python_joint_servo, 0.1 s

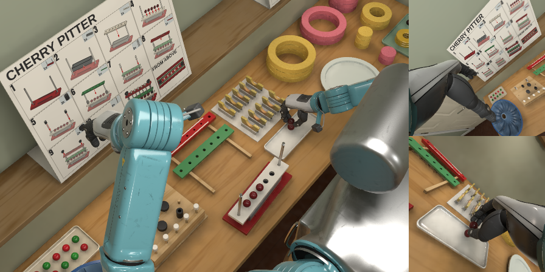R joints 19 71 -53 118 13 -47 70, 400 -338 68, 7 0 -100, 100 -3 7, 16, tips 15 31 124, 24 62 126, 6 62 125. L joints 125 54 -61 99 91 -115 44, 389 299 617, 0 0 -100, -100 0 0, 96, tips 15 12 123, 21 -106 124, 4 -106 125. Torso joints 439. Base. Camera -44 588 1383, 38 -44 -82, -76 -65 0
right.servo_j([0.329, 1.232, -0.931, 2.056, 0.229, -0.827, 1.227])
right.gripper.move(0.016)
right.move_thumb(0.015, 0.031, 0.124)
right.move_index(0.024, 0.062, 0.126)
right.move_middle(0.006, 0.062, 0.125)
left.servo_j([2.181, 0.939, -1.068, 1.720, 1.589, -2.010, 0.772])
left.gripper.move(0.096)
left.move_thumb(0.015, 0.012, 0.123)
left.move_index(0.021, -0.106, 0.124)
left.move_middle(0.004, -0.106, 0.125)
torso.move(0.439)
base.move(0.000, 0.000, 0.000)

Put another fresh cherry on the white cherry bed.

right.servo_j([0.409, 1.142, -0.938, 2.133, 0.285, -0.970, 1.131])
right.gripper.move(0.001)
right.move_thumb(0.016, 0.039, 0.122)
right.move_index(0.023, 0.057, 0.125)
right.move_middle(0.006, 0.058, 0.124)
